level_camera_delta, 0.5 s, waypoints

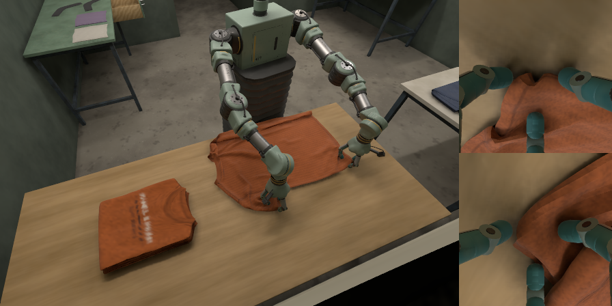R 176 875 402, 6 98 -16, -36 17 92, 47, tips 0 -32 146, 27 16 146, -27 15 147. L 556 876 621, 0 100 0, -15 0 -99, 48, tips 0 32 147, 27 -16 146, -28 -16 146. Base. Camera 893, -2 79 61, 100 2 0

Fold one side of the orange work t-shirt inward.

R500503500500500500491t500504500i497498501m504498500 L500501499500500500491t500496500i496502500m503502500 B500500500
